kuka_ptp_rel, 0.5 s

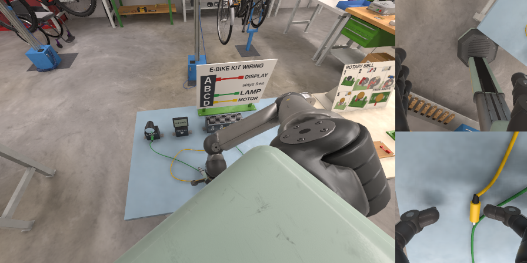R joints 39 58 -88 127 -68 -46 168, 241 -235 14, -1 0 -100, 95 -31 -1, 51, tips 0 -35 132, 23 98 133, 0 34 133, -23 102 130. L joints 162 45 -126 125 -82 49 -113, 382 251 517, 0 0 -100, 0 -100 0, 126, tips 0 76 145, 23 -74 147, 0 -74 147, -23 -74 147. Torso joints 925. Base. Head -38 54. Camera 111 -46 762, 46 -37 -81, -62 -78 0

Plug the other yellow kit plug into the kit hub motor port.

R: PTP_REL {A1 -1.22, A2 -0.50, A3 -0.25, A4 -2.13, A5 2.73, A6 -0.54, A7 -2.90}
R: GRIP(51.4)
L: PTP_REL {A1 -0.05, A2 -0.04, A3 -0.01, A4 -0.06, A5 0.02, A6 -0.02, A7 -0.02}
